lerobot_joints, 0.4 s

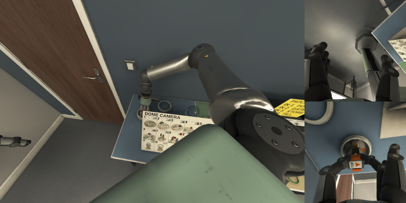R joints 91 39 -119 93 -59 -1 6, 538 -239 97, 3 3 -100, -74 67 0, 21, tips 0 -19 145, 23 87 141, 0 20 146, -23 78 145. L joints 162 53 -133 128 -83 41 -118, 381 301 467, 0 0 -100, 0 -100 0, 126, tips 0 76 145, 23 -74 147, 0 -74 147, -23 -74 147. Torso joints 861. Base. Camera 119 -39 759, 53 -32 -78, -52 -86 0
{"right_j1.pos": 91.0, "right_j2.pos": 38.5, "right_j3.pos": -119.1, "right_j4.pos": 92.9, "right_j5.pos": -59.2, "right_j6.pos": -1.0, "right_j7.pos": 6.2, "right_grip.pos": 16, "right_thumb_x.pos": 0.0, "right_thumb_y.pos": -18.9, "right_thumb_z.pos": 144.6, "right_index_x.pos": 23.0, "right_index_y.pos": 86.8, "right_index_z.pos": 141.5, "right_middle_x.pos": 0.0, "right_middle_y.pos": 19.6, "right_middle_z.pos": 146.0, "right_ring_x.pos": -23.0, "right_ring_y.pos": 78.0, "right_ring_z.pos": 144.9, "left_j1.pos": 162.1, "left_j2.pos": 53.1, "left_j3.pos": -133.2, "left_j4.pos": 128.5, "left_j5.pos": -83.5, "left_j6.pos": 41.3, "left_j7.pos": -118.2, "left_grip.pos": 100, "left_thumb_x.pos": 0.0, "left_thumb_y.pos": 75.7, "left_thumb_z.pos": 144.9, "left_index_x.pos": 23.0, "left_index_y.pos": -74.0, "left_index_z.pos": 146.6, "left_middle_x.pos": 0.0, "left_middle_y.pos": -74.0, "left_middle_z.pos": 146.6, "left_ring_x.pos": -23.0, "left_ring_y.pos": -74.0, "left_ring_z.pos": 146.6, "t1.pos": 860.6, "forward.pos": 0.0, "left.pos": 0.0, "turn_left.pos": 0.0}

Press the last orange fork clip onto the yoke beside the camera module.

{"right_j1.pos": 90.0, "right_j2.pos": 38.0, "right_j3.pos": -119.3, "right_j4.pos": 91.8, "right_j5.pos": -58.5, "right_j6.pos": -1.2, "right_j7.pos": 5.8, "right_grip.pos": 4, "right_thumb_x.pos": 0.0, "right_thumb_y.pos": 10.2, "right_thumb_z.pos": 129.5, "right_index_x.pos": 23.0, "right_index_y.pos": 89.0, "right_index_z.pos": 140.0, "right_middle_x.pos": 0.0, "right_middle_y.pos": -22.6, "right_middle_z.pos": 119.8, "right_ring_x.pos": -23.0, "right_ring_y.pos": 79.5, "right_ring_z.pos": 144.4, "left_j1.pos": 161.9, "left_j2.pos": 53.0, "left_j3.pos": -133.3, "left_j4.pos": 128.2, "left_j5.pos": -83.4, "left_j6.pos": 41.2, "left_j7.pos": -118.3, "left_grip.pos": 100, "left_thumb_x.pos": 0.0, "left_thumb_y.pos": 75.7, "left_thumb_z.pos": 144.9, "left_index_x.pos": 23.0, "left_index_y.pos": -74.0, "left_index_z.pos": 146.6, "left_middle_x.pos": 0.0, "left_middle_y.pos": -74.0, "left_middle_z.pos": 146.6, "left_ring_x.pos": -23.0, "left_ring_y.pos": -74.0, "left_ring_z.pos": 146.6, "t1.pos": 860.4, "forward.pos": 0.0, "left.pos": 0.1, "turn_left.pos": 0.0}
